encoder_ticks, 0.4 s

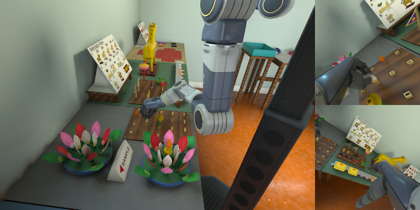R joints 0 105 98 110 -74 -103 -133, 362 -401 400, 0 0 -100, 91 42 0, 96, tips 15 -12 123, 21 106 124, 4 106 125, -13 107 122, -28 104 102. L joints -29 -8 -8 83 -53 -69 92, 400 147 70, 17 13 -98, -77 -60 -22, 0, tips 15 -39 124, 24 -55 125, 6 -54 126, -10 -40 63, -21 -39 57. Torso joints 706. Base. Camera -132 666 604, 57 -63 -53, -72 -69 5
2046,3241,3168,3302,1205,880,539,96,15,-12,123,21,106,124,4,106,125,-13,107,122,-28,104,102,1721,1962,1958,2991,1446,1263,3094,0,15,-39,124,24,-55,125,6,-54,126,-10,-40,63,-21,-39,57,706,0,0,2048

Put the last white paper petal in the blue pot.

2045,3241,3168,3301,1205,880,539,96,15,-12,123,21,106,124,4,106,125,-13,107,122,-28,104,102,1745,1966,1975,3090,1483,1200,3007,0,15,-42,123,24,-54,125,6,-53,125,-10,-40,63,-21,-39,57,706,0,0,2048
